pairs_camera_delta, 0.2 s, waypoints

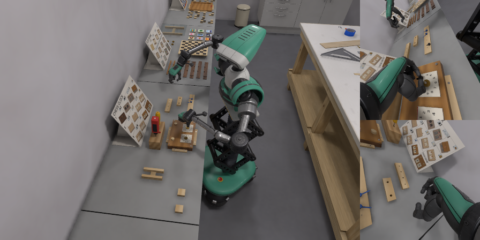R -38 -288 2018, -1 73 69, -81 39 -43, 16, tips 17 25 107, 17 69 108, 6 43 74, -10 41 66, -22 39 60. L 45 29 1768, -2 68 73, 22 72 -66, 2, tips 18 -34 106, 19 -58 108, 6 -44 69, -10 -41 62, -21 -40 56. Base. Camera 2155, 1 -73 -68

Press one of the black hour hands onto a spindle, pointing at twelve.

R: position x=+0 y=+0 z=-1 grip=-1 thumb thumb_x=+0 thumb_y=+0 thumb_z=+0 index index_x=+0 index_y=+0 index_z=+0 middle middle_x=+0 middle_y=+1 middle_z=-1 ring ring_x=+0 ring_y=+0 ring_z=-1 little little_x=+0 little_y=+0 little_z=+0 | L: position x=+1 y=+0 z=+1 grip=-1 thumb thumb_x=+1 thumb_y=-1 thumb_z=+0 index index_x=+0 index_y=+2 index_z=-1 middle middle_x=+0 middle_y=+0 middle_z=+0 ring ring_x=+0 ring_y=+1 ring_z=+1 little little_x=+0 little_y=+0 little_z=+0 | base forward=+0 left=+0 turn_left=+0.0
